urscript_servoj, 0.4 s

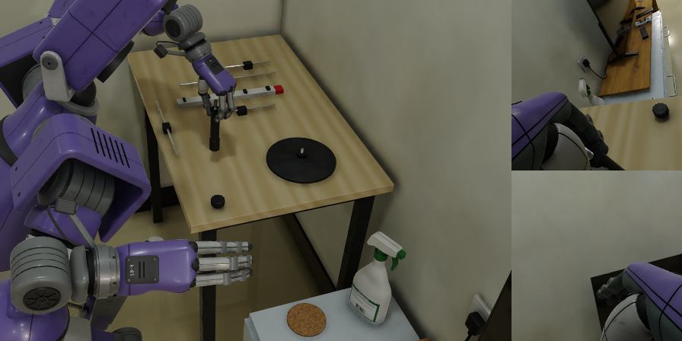R joints -6 37 117 136 110 -78 46, 244 -421 366, 72 42 -55, 67 -63 40, 96, tips 15 -12 123, 21 106 124, 4 106 125, -13 107 122. L joints 145 75 -106 129 96 -52 -1, 440 177 152, 0 0 -100, -58 82 0, 14, tips 15 -32 124, 23 -60 125, 7 -61 125, -10 -41 58. Torso joints 272. Base. Camera 79 -971 997, 29 71 -65, 94 -34 5
servoj([-0.1108, 0.6420, 2.0412, 2.3721, 1.9135, -1.3562, 0.7979]) # right
rq_move(0) # right
set_thumb([0.015, -0.012, 0.123]) # right
set_index([0.021, 0.106, 0.124]) # right
set_middle([0.004, 0.106, 0.125]) # right
set_ring([-0.013, 0.107, 0.122]) # right
servoj([2.5360, 1.3011, -1.8486, 2.2544, 1.6825, -0.9078, -0.0205]) # left
rq_move(219) # left
set_thumb([0.015, -0.032, 0.124]) # left
set_index([0.023, -0.060, 0.125]) # left
set_middle([0.007, -0.061, 0.125]) # left
set_ring([-0.010, -0.041, 0.058]) # left
set_torso([0.272])
set_base([0.000, 0.000, 0.0000])

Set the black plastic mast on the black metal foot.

servoj([2.5332, 1.2953, -1.8121, 2.1163, 1.7963, -0.9568, -0.1775]) # left
rq_move(255) # left
set_thumb([0.017, -0.057, 0.114]) # left
set_index([0.021, -0.047, 0.120]) # left
set_middle([0.006, -0.048, 0.119]) # left
set_ring([-0.010, -0.042, 0.057]) # left
set_base([0.000, 0.000, 0.0003])
